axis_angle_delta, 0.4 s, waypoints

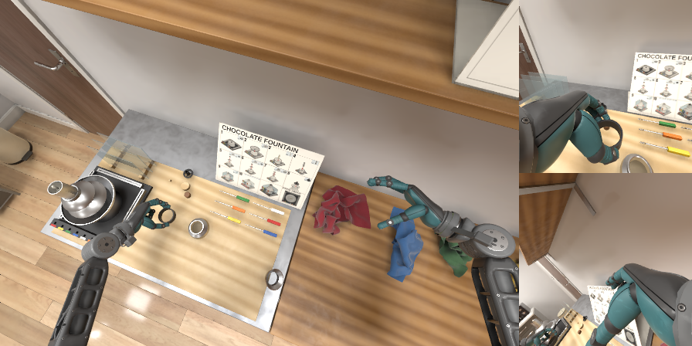R 357 -309 424, -1 94 -34, 100 1 1, 96, tips 15 -12 123, 21 106 124, 4 106 125, -13 107 122. L 373 343 182, 9 -54 -84, -99 -17 0, 49, tips 15 -13 124, 24 -77 125, 6 -78 125, -10 -42 56. Base. Head 0 68. Camera 217 0 985, 37 0 -93, 0 -100 0

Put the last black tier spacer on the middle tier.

right position: 0.0 0.0 0.0; thumb: 0.0 0.0 0.0
left position: 2.7 12.5 8.2; rotation: 0.00 0.00 1.00 10.9; gripper: 3.4; thumb: 0.1 -2.2 -0.3; index: -0.1 0.9 -0.1; middle: 0.0 1.2 -0.3; ring: 0.0 0.0 0.0
base: 0.0 0.0 0.0
head: -0.2 0.0
